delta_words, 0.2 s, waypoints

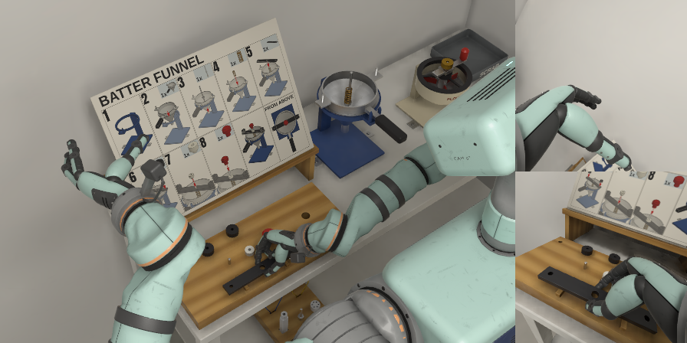R -3 1182 778, -43 86 -29, -57 0 82, 9, tips 13 23 104, 14 54 105, 6 36 57. L -213 679 645, 0 5 100, 99 -14 0, 81, tips 13 10 103, 18 -89 104, 3 -89 105. Base. Camera 1230, -1 75 66, 100 1 0

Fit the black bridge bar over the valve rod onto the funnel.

R right 1 up 5 away 1 close 9t502517495i502483494m500500498 L right 0 tipaway 0 B500500500
